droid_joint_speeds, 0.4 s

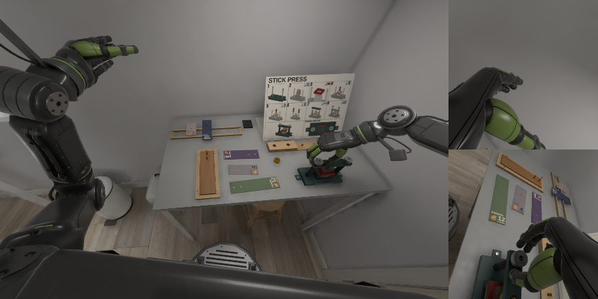R joints 99 68 -111 92 129 -61 -72, 448 -313 124, 0 -1 -100, 15 99 -1, 36, tips 15 22 125, 24 72 126, 7 72 125, -10 40 66, -21 39 60. L joints 38 35 8 137 25 -88 111, 492 299 457, 85 -53 -5, -53 -85 4, 96, tips 15 12 123, 21 -106 124, 4 -106 125, -13 -107 122, -28 -104 102. Torso joints 464. Base. Camera 98 7 578, 63 6 -77, 10 -100 0

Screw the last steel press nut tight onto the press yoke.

[-0.16, -0.65, 0.12, -0.72, 0.04, -1.23, -1.70, 0.63, 0.000, 0.000, 0.000, 0.000, 0.000, 0.000, 0.000, 0.000, 0.000, 0.000, 0.000, 0.000, 0.000, 0.000, 0.000, -0.01, 0.00, 0.01, 0.01, 0.00, 0.00, 0.00, 0.00, 0.000, 0.000, 0.000, 0.000, 0.000, 0.000, 0.000, 0.000, 0.000, 0.000, 0.000, 0.000, 0.000, 0.000, 0.000, 0.001, 0.000, 0.000, 0.000]
